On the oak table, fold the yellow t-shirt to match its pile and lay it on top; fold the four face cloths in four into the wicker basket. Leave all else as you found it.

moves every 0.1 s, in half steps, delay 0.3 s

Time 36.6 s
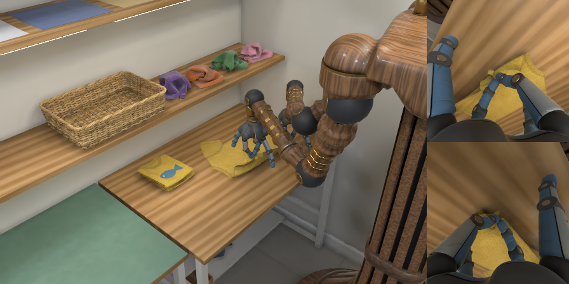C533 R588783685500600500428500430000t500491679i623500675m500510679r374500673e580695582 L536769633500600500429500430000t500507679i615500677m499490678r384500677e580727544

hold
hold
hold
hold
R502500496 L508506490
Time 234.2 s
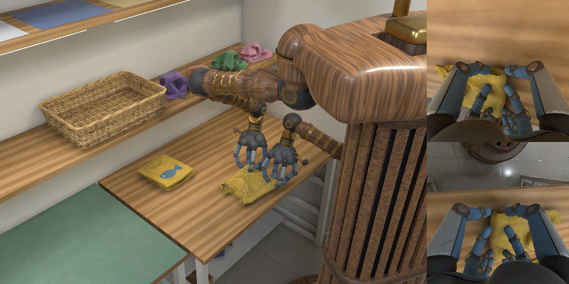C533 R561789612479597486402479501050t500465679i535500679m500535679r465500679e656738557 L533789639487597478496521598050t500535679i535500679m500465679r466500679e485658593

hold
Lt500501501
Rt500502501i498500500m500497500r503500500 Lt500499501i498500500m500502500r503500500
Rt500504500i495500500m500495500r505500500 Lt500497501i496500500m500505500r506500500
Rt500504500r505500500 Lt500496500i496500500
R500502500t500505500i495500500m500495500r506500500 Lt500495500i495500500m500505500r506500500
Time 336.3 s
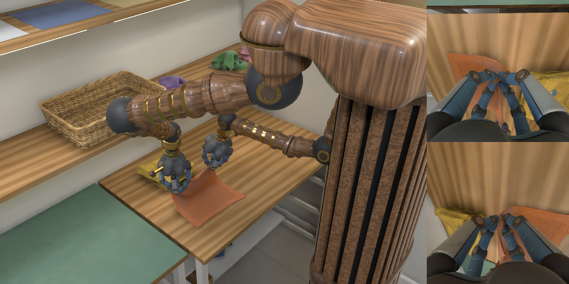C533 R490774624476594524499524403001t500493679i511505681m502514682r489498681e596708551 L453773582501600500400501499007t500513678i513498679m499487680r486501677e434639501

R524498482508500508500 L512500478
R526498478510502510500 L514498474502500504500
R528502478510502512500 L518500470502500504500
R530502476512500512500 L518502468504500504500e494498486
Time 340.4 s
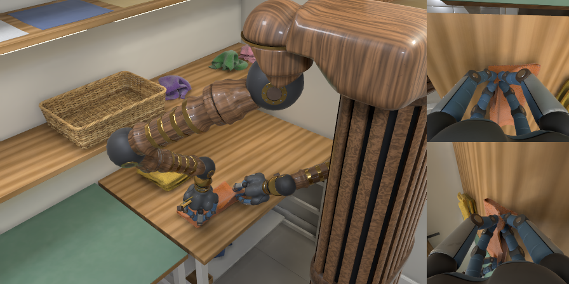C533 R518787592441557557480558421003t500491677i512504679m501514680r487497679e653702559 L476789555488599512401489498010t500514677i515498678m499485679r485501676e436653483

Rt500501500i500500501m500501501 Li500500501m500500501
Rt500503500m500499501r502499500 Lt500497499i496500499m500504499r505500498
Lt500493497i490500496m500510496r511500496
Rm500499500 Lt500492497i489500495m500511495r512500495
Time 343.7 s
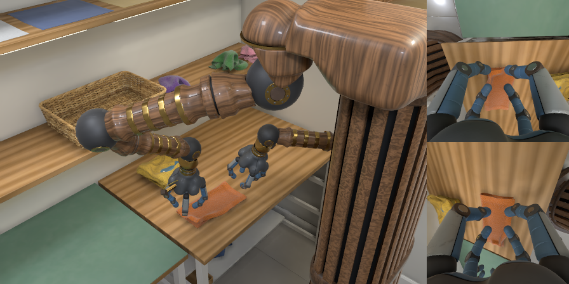C533 R522764588470591530497530405049t500465679i534500679m500534679r465500679e647703562 L464762546488599513401488498049t500534679i535500679m500465679r465500679e424630469

hold
R502500500 L502498500
hold
L502498500
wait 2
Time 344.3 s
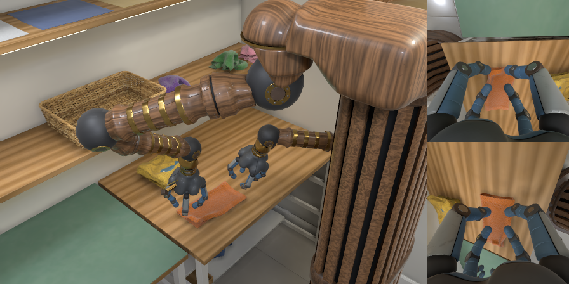C533 R522764588470590530497531405049t500465679i534500679m500534679r465500679e647703562 L464762546488599512401488498049t500534679i535500679m500465679r465500679e424630470

R510494512 L508498508500492500500t500496500i496500500m500504500r504500500
R518488526500500502500 L512498516500486498500i495500500m500505500r505500500
R522484534502500502500 L516498522500484496500t500496498i496500498m500504498r504500498
R526482538502500504500 L518498524502482496500t500490495i486500494m500514494r514500494
R528480542502500504500 L520500526502478496500t500499500i499500500m500501500r501500500
R530478546504500504500 L522500528500478496500t500502502
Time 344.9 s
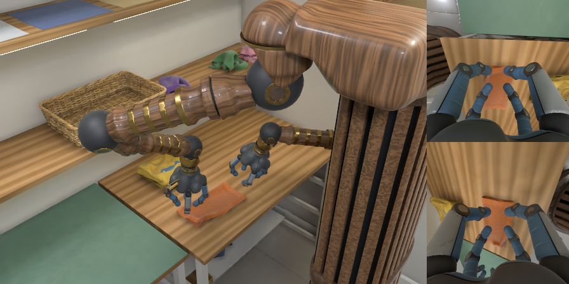C533 R524762591469590530497531405049t500465679i534500679m500534679r465500679e649703562 L466762548489599512401490491043t500531679i531500679m500469679r469500679e424632470

R532478548 L522500528500476496500
R534478552504500502500 L524500532502474496500
R536474554504500504500 L524500534502474496500m500499501
R538472556504500504500e534482512 L526502534500474496500
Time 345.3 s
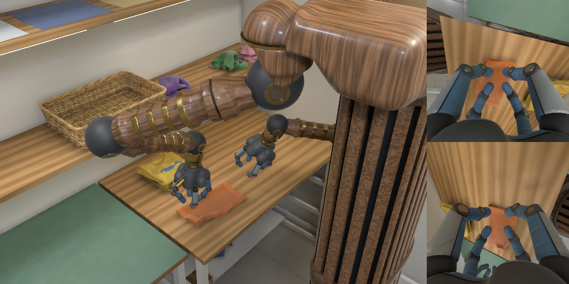C533 R530758601467589532496533406049t500465679i534500679m500534679r465500679e656700563 L470762554490599510403493475037t500529679i528500678m500472678r472500678e427638473

R538474558504502504500e532482514 L528502536500472496500
R536474558504500504500e530484510 L530504538502470496500
R538474558504500504500 L530506538502470496500
R536472556504500504500 L530508538500470496500e526534532
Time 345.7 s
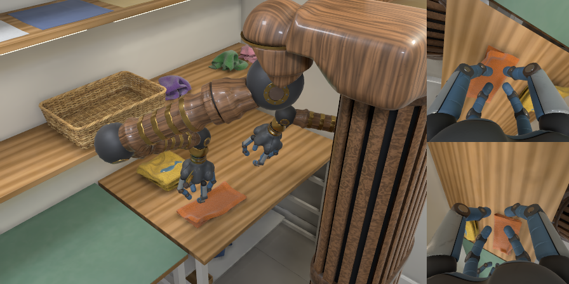C533 R538752613465587534495535406049t500465679i534500679m500534679r465500679e663696565 L475762562492599508410496456040t500530679i529500679m500470679r471500679e430645477

R534474554504500504500 L534508538500470496500e528532534
R534476552504500504500 L536510538500470496500e532536532
R534476550504500504500 L534514538500470496500e534538532
R530478546504500504500 L536516538500470498500
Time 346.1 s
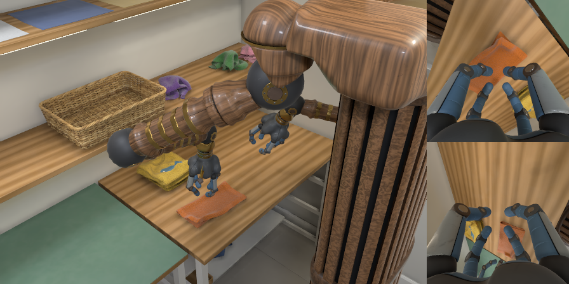C533 R545747627463585536494537407049t500465679i534500679m500534679r465500679e670692567 L482764571493600507423499436040t500530679i529500679m500470679r471500679e436653483

R526480542504502504500 L536518538500470500500
R524482536504502502500 L538520538500470500500
R522484532504500502500 L538522536498472500500
R518486526 L536522534498472502500
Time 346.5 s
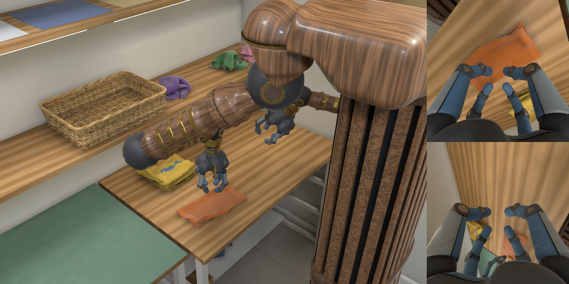C533 R552742638460583538493539408049t500465679i534500679m500534679r465500679e675689569 L490768579494600504440500420040t500530679i529500679m500470679r471500679e444662490

R510490514 L534522534498474502500
L536522532498476502500e544518546
R500498496 L534522530498476504500e544514546
L532520528498476504500e544514544
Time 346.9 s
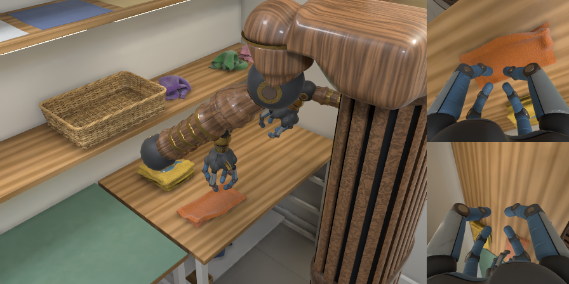C533 R557739645459582540493540409049t500465679i534500679m500534679r465500679e678686570 L498773588493600500460498409040t500530679i529500679m500470679r471500679e454669499

L530520526498478502500
L528518524498482502500
L526518522498484504500
L526516520498484504500
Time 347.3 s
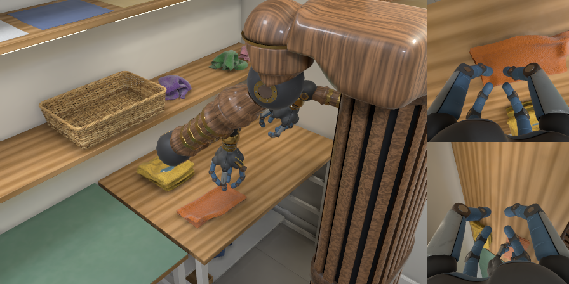C533 R557739645459582540493541409049t500465679i534500679m500534679r465500679e679686570 L505778595492600496477494403040t500530679i529500679m500470679r471500679e464673509

L524514518498484502500
L518512514498488502500
L510506508500494502500
hold
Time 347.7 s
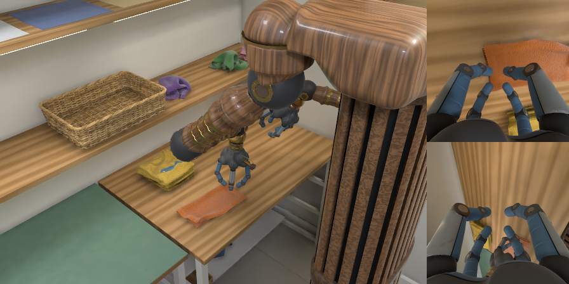C533 R557739645459582540493541409049t500465679i534500679m500534679r465500679e678686570 L511782600490599492491491401040t500530679i529500679m500470679r471500679e473675517

hold
hold
hold
hold
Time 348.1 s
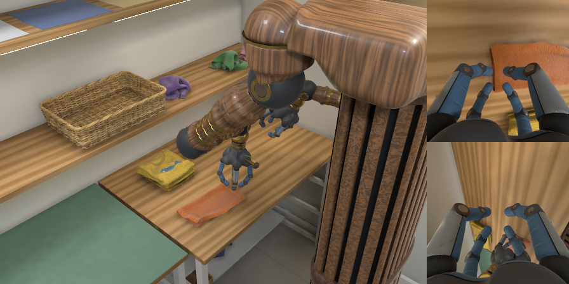C533 R557739645459582540493541409049t500465679i534500679m500534679r465500679e678686570 L513783602490599491495490401040t500530679i529500679m500470679r471500679e478676521

R500498496 L498498496
hold
hold
hold
L500506496
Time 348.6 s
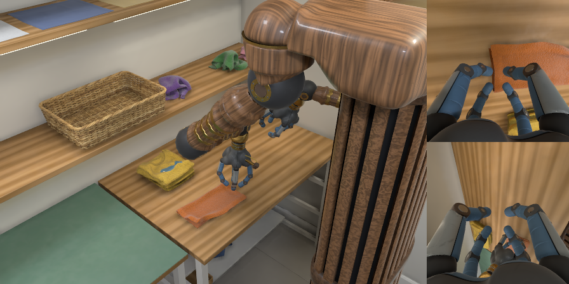C533 R557739645459582540493541409049t500465679i534500679m500534679r465500679e678686570 L513783602490599491495490401040t500530679i529500679m500470679r471500679e477676521

L500512498500498500500
L500516498502498498500
L500518498
L500520496
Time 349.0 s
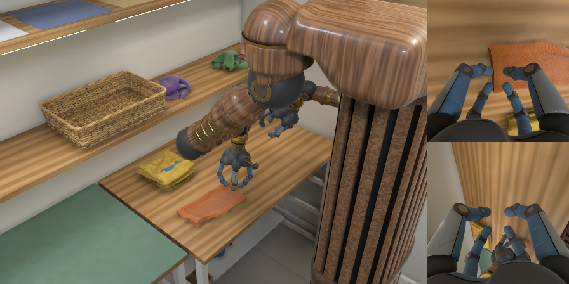C533 R556739645459582540493541409049t500465679i534500679m500534679r465500679e678686570 L513785602490599491495490401040t500530679i529500679m500470679r471500679e477676520

L500518498502498500500
L500516498
L500512498e506498508
L500506498
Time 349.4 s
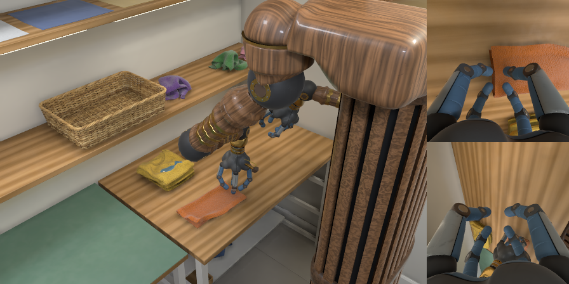C533 R556739645459582540493541409049t500465679i534500679m500534679r465500679e678686570 L513789602491599491496491400040t500530679i529500679m500470679r471500679e479677520

hold
R498498498
hold
Lt500497500i498500501m500503500r502500501
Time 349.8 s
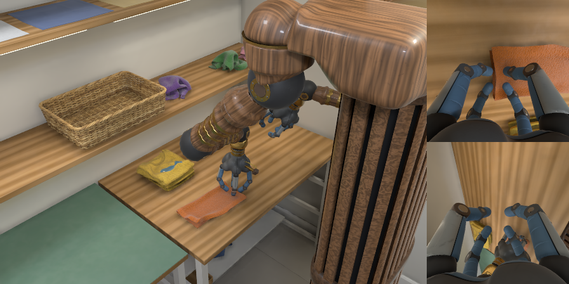C533 R557739645459582540493541409049t500465679i534500679m500534679r465500679e678686570 L513791602490599492497492400040t500530679i529500679m500470679r471500678e480677521

Lt500495500i496500501m500505500r504500501
Lt500494500i495500500m500505500
Lt500494500i494500500m500506500r506500500
Lt500494499i494500499m500506499r507500499
Lt500494499i494500499m500506499r507500499
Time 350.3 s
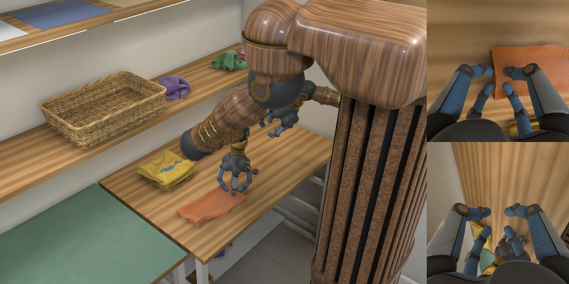C533 R556739645459582540493541409049t500465679i534500679m500534679r465500679e678686570 L513791602490599492497491400036t500528679i528500679m500472679r472500679e480677521

Lt500494499i493500499m499506499r507500499
Lt500499499m499505500r501500499
Lt500500499i494501499m499505500
Li494502499m499505500
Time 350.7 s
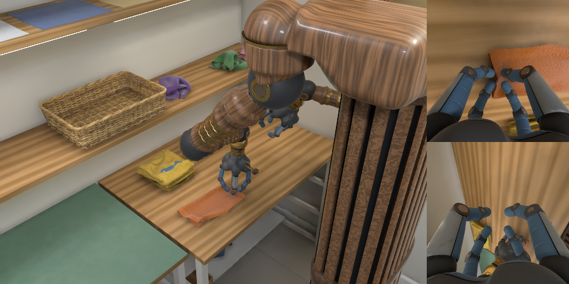C533 R556739645459582540493541409049t500465679i534500679m500534679r465500679e678686570 L512791602490599492497492400025t500522679i523499679m501478679r477500680e480677521

Li495502500m500506500
Li495502500m500507499
Li495501500m500507499
Li495501500m499507499
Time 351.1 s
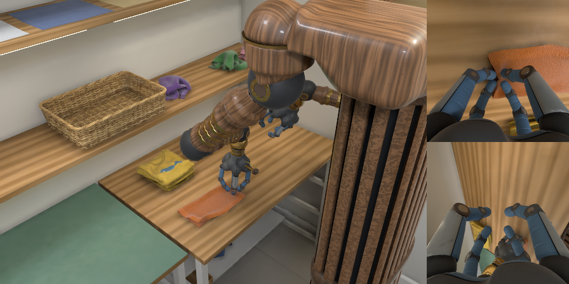C533 R556739645459582540493541409049t500465679i534500679m500534679r465500679e678686570 L513791602491599492497492400021t500522679i517498679m500482680r478501679e480677521

Li494501500m499508499
Li493501500m500509500r500499500
Li492500501m500510499
Li491500499m500510498
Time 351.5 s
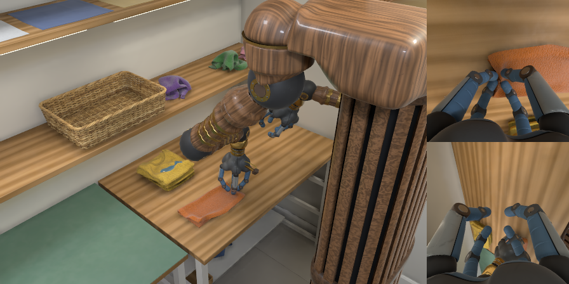C533 R556739645459582540493541409049t500465679i534500679m500534679r465500679e678686570 L513791602491599492497492400016t500522679i512499680m500487681r477501679e480677521

Lt500487493i479499485m500523486r517499491
Lt500476486i464498469m501540471r533499479
Lt500468479i454497454m502550456r542499468
Li455499457m505546459r535499473
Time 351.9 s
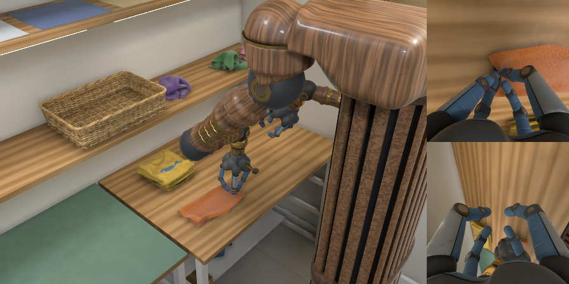C533 R556739645459582540493541409049t500465679i534500679m500534679r465500679e678686570 L513790602491599492497492400013t500523679i509502683m499491683r476501679e480677521

Lt500472481i456499459m505545460r534498474
hold
hold
hold
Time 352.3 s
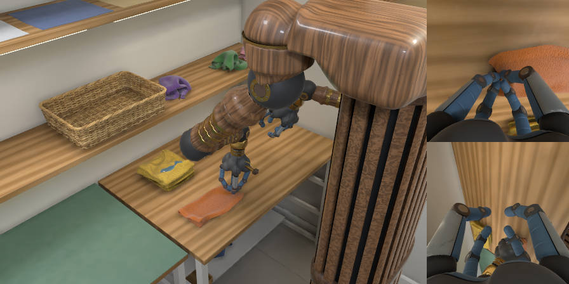C533 R556739645459582540493541409049t500465679i534500679m500534679r465500679e678686570 L513791602491599492497491400002t500518677i507500680m495496680r485502674e480677521

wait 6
L496490494502500498500
L492476492504500496500
R500498496 L488466488506500494500r533497475
L486462484506500494500
L484458482506500492500
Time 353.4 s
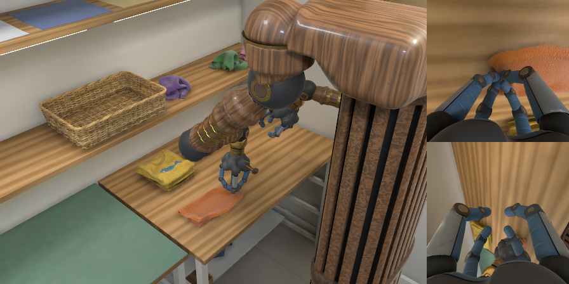C533 R556739645459582540493541409049t500465679i534500679m500534679r465500679e678686570 L512789601492599492496492400002t500518677i507500680m495497680r486503674e479677520

L484458482508500490500e460496458
L480462480510500490500e458496452
L476466476510500490500
L474470474510500488500
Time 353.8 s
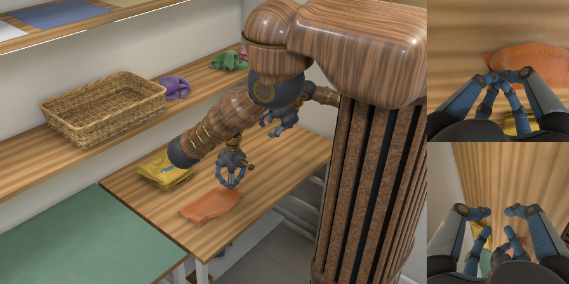C533 R556739645459582540493541409049t500465679i534500679m500534679r465500679e678686570 L509781599497600498496498400002t500518677i507500680m495497680r486503674e471678511

L474474472510500486500
L472480472510500486500
L472484474510502486500
L474488476512502488500
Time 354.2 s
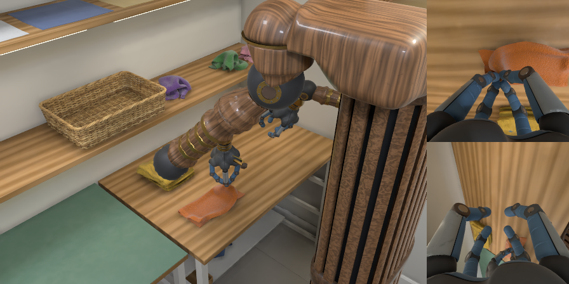C533 R556739645459582540493541409049t500465679i534500679m500534679r465500679e678686570 L504774594506600506496506400002t500518677i507500680m495497680r486503674e462678498

L476490478510500488500
L480492478508500488500
L484492482508502492500e488496464
L492494490506502496500
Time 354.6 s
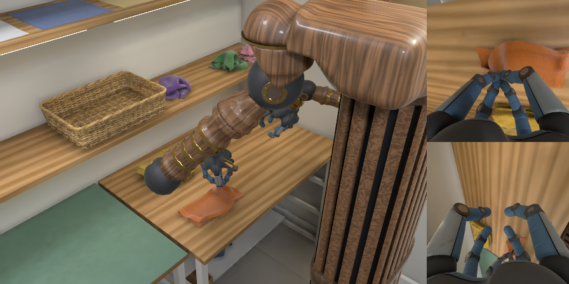C533 R556739645459582540493541409049t500465679i534500679m500534679r465500679e678686570 L499771589515598515496515401002t500518677i507500680m495497680r486503674e458679484

L496498496502500498500
hold
hold
hold
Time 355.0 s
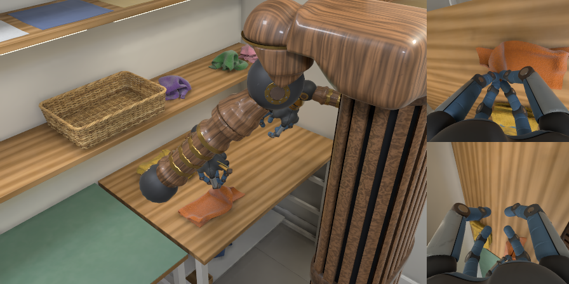C533 R556739645459582540493541409049t500465679i534500679m500534679r465500679e678686570 L496769587521596519496520402002t500518677i507500680m495497680r486503674e456679475

L508500504
L516502512
L522502518
L526502520
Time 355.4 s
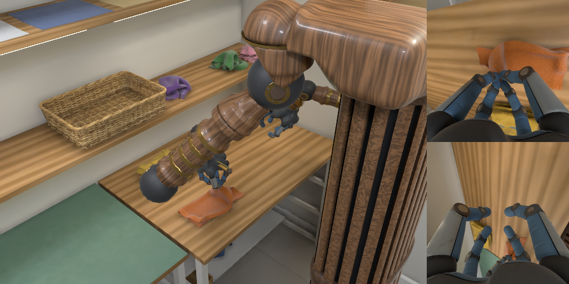C533 R556739645459582540493541409049t500465679i534500679m500534679r465500679e678686570 L496770587521596519497520402002t500518677i507500680m495497680r486503674e456679475

L528504522498500502500
L530506524
L532508526500500502500
L528512524500500504500
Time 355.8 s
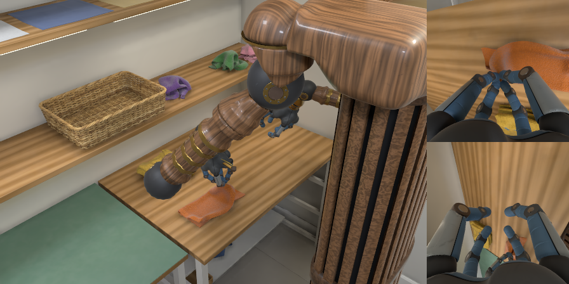C533 R556739645459582540493541409049t500465679i534500679m500534679r465500679e678686570 L501770592521596518497519402002t500518677i507500680m495497680r486503674e458680480

L526516520498500504500e514500540
L524520518e516500538
L520522516498500504500
L518524512498500504500
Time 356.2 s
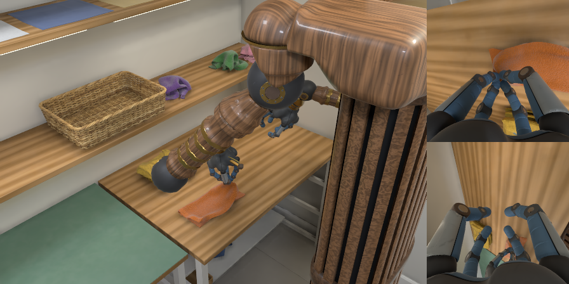C533 R556739645459582540493541409049t500465679i534500679m500534679r465500679e678686570 L508773597519597516496517402002t500518677i507500680m495497680r486503674e462681488

L516526510498500504500
L512524508496500504500
L510520506496500504500
L508518504498500504500
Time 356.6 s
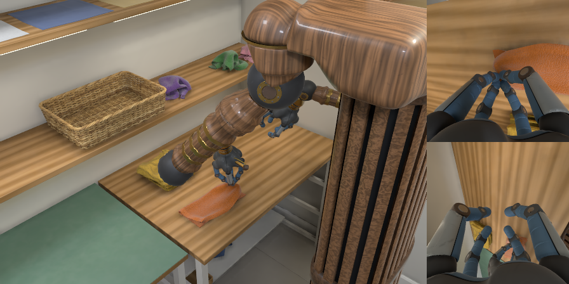C533 R556739645459582540493541409049t500465679i534500679m500534679r465500679e678686570 L512779601516598514496515401002t500518677i507500680m495497680r486503674e466682496

L504510500
hold
hold
L500502498498500502500
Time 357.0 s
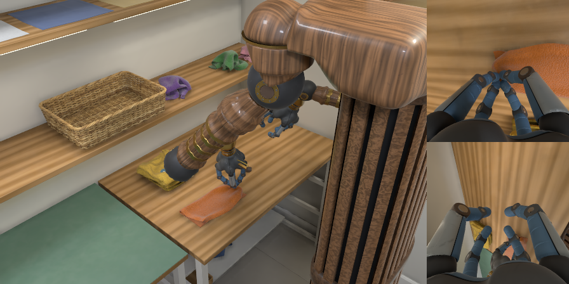C533 R556739645459582540493541409049t500465679i534500679m500534679r465500679e678686570 L514784603513598511495512401002t500518677i507500680m495497680r486503674e470682501

L502508498496500506500
L502512496494500508500
L502514496494500508500
L504514496494500508500
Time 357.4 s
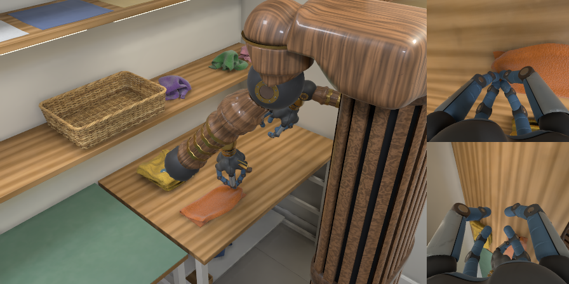C533 R556739645459582540493541409049t500465679i534500679m500534679r465500679e678686570 L514784603512599510495511401002t500518677i507500680m495497680r486503674e470682502

L504514496494500508500
L502514496494500506500
L500512496494500506500i456500460
hold
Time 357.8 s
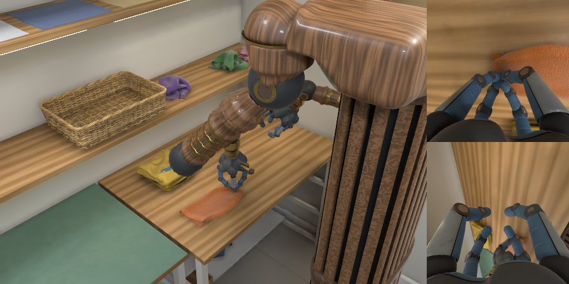C533 R556739645459582540493541409049t500465679i534500679m500534679r465500679e678686570 L514788602506600506494506400002t500518677i507500680m495497680r486503674e473681507

hold
L500500496
hold
Lt500474482i457499461m504544462r532497476
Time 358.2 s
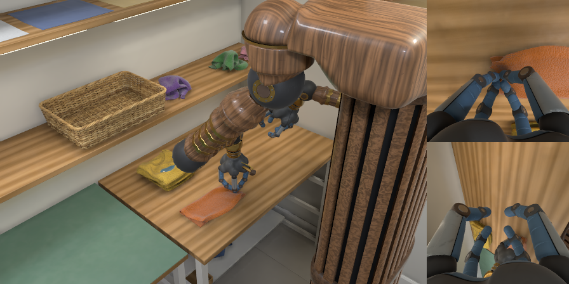C533 R556739645459582540493541409049t500465679i534500679m500534679r465500679e678686570 L514790602503600502494502400002t500518677i507501680m495497680r486503674e475681511

Lt500483488i472499476m504528475r521497485
Lt500503498i503499493m504496494r497497499
Lt500517502i527500502m504470499r480497505
Lt500520503i530500501m504467500r476498506
L500498498t500520504i526500502m503470502r476499506
Li511500500m501486501r483499503
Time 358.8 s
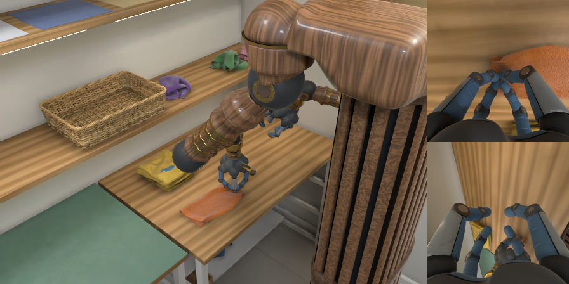C533 R556739645459582540493541409049t500465679i534500679m500534679r465500679e678686570 L514790602503600502494502400006t500519675i511500677m496494677r485502673e475681510

Lm500496501r487499502
Lr491499502
Lt500496498i495500498m500505498r504499499
Lt500488496i486500495m500513495r516500495
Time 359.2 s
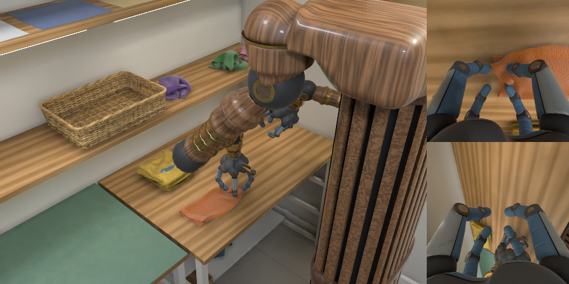C533 R556739645459582540493541409049t500465679i534500679m500534679r465500679e678686570 L514790602503600502494502400058t500540679i537500679m500463678r462500678e475681510

Lt500483493i479500490m500520490r524500490
Lt500485494i481500491m500519491r522500490
Lt500493498i491500497m500509497r510500497
Lt500501502i503500503m500497503r498500503
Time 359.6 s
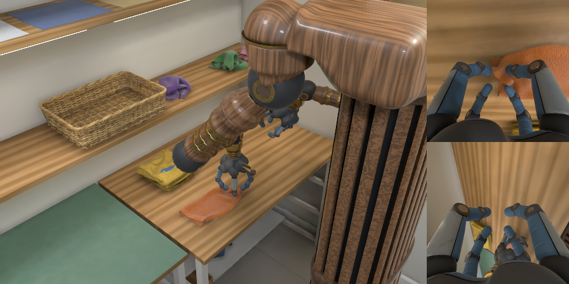C533 R556739645459582540493541409049t500465679i534500679m500534679r465500679e678686570 L514790602503600502494502400043t500533677i529500676m500470676r468500676e475681510

Lt500504504i508500506m500492506r493500506
Lt500504503i508500505m500492505r493500505
Li506500504m500494504r494500504
Lt500502501
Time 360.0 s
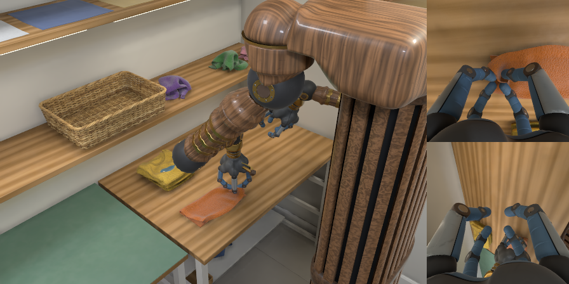C533 R556739645459582540493541409049t500465679i534500679m500534679r465500679e678686570 L514790602503600502494502400024t500524674i518500672m500481672r480500672e475681510

Li503500502m500497502r496500502
Lt500502501m500497501
Li502500501r496500502
Li502500501m500498501
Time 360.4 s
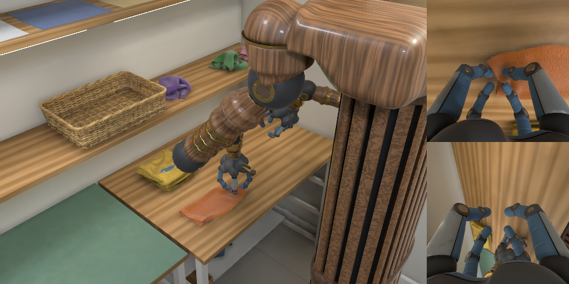C533 R556739645459582540493541409049t500465679i534500679m500534679r465500679e678686570 L514790602503600502494503400036t500528677i526500677m500473677r474500676e475681510

L500496498t500501501
L500486498498500502500m500499501r497500501
L498474498498500504500i501500500e490486512
L496462498498500504500t500503501i505500501m500496501r495500501
L492456500498500502500t500507501i509500501m500493501r492500501
L486458502498502500500
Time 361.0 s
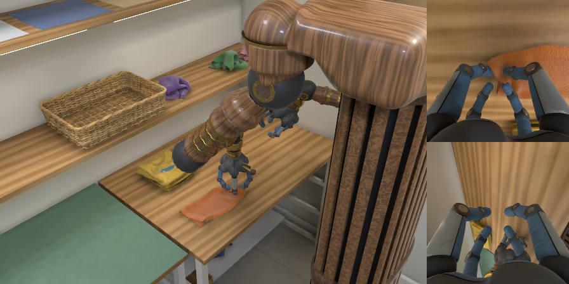C533 R556739645459582540493541409049t500465679i534500679m500534679r465500679e678686570 L514788602502600502494502400040t500530678i528500678m500470678r472500678e475681511

L478460504498506500500t500504500m500496500
L472462506500508500500
L470466506500510500500
L472474504500510500500
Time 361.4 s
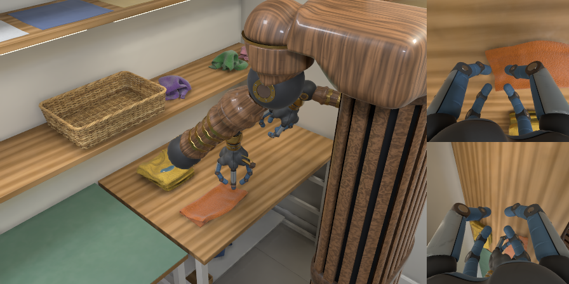C533 R556739645459582540493541409049t500465679i534500679m500534679r465500679e678686570 L512780603500600501494501400051t500536679i535500679m500465679r465500679e471678511

L478480504500510500500e484480510
L488488502
hold
hold
